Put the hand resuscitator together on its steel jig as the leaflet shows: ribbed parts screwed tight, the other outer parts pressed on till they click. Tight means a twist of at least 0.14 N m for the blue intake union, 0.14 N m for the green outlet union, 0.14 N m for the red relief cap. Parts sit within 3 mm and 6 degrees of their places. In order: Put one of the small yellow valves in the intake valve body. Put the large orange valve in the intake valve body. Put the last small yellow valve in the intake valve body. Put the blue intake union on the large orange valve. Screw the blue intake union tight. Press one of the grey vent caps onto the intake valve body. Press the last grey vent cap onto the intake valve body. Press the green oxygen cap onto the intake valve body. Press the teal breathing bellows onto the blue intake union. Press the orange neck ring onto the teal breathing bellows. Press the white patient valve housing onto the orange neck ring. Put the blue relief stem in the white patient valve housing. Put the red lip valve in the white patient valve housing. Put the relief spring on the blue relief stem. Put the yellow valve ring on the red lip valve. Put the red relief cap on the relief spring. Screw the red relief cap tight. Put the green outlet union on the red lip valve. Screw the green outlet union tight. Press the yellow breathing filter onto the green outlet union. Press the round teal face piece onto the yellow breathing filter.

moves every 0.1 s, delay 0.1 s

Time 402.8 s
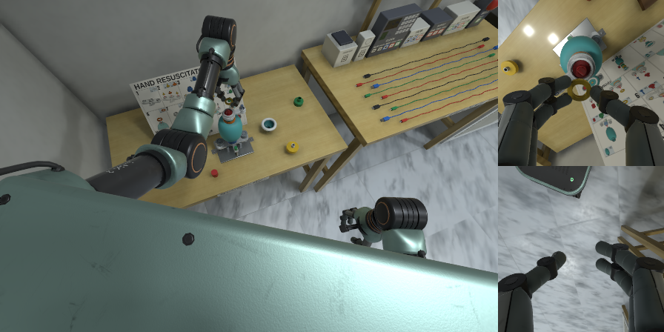C565 R577672274500600500479500598036t500473646i512525647m488526647e572620194 L481647379500600500407500536021t500519645i512481647m488482646e461604304

L498499498
hold
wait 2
L498505497499500500500
L497511494498500500500
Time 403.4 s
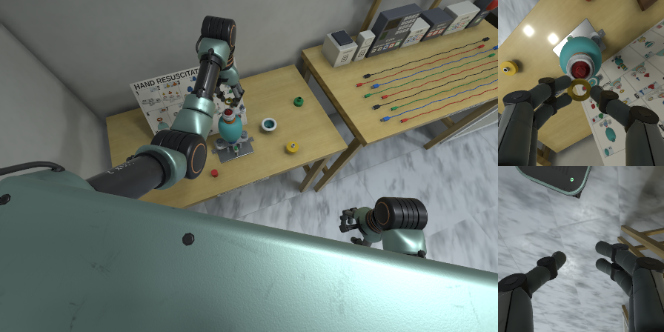C565 R577672274500600500479500598036t500473646i512525647m488526647e572620195 L481647379500600500407500536021t500519645i512481647m488482646e461605304

L496514493497500499500
L497513495498500499500
L498510497
L499507498
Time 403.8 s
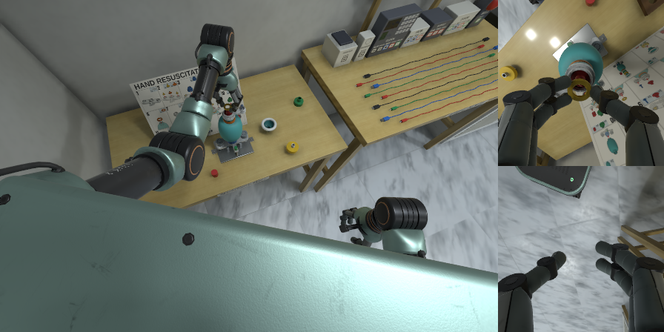C565 R577672274500600500479500598036t500473646i512525647m488526647e572620195 L480653377501600497407502536021t500519645i512481647m488482646e460606303

L500506499
L500506499
hold
hold
